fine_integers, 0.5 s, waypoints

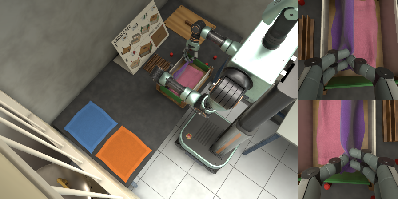R 411 -109 934, -11 38 -92, 99 3 -11, 1, tips 0 -8 143, 12 10 145, -12 10 145. L 412 73 934, -13 -47 -87, -99 7 11, 0, tips 0 6 142, 12 -6 145, -12 -7 145. Base. Camera 46 702 2368, 25 -28 -93, -78 -63 -2
41115,-10912,93363,-19516,-19701,-2718,57,0,-778,14251,1151,1011,14471,-1151,968,14502,41203,7264,93402,18592,-19310,3621,0,0,571,14240,1152,-621,14471,-1152,-735,14499,0,0,0

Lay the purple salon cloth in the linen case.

35756,-10811,90048,-19274,-19628,-2255,0,0,1004,13223,1152,-586,13746,-1152,-530,13797,35868,7390,90034,18276,-19292,3159,0,0,-1191,13191,1152,938,13677,-1151,831,13702,-1,5,-4
